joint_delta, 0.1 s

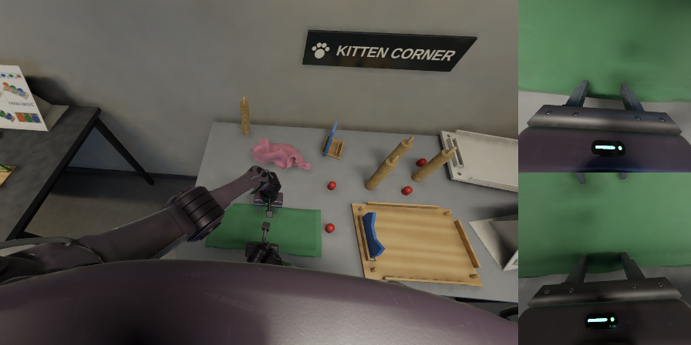R joints 9 14 -80 74 20 -57 63, 312 11 22, 37 0 -93, 0 -100 0, 62. L joints 38 -12 -43 15 -34 -50 -113, 461 3 20, -9 0 -100, 0 100 0, 60. Torso joints 943. Base. Camera 123 6 879, 52 5 -85, 10 -100 0

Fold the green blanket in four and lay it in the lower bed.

R499498502495497504501496 L500493515487522499473500 B500500500
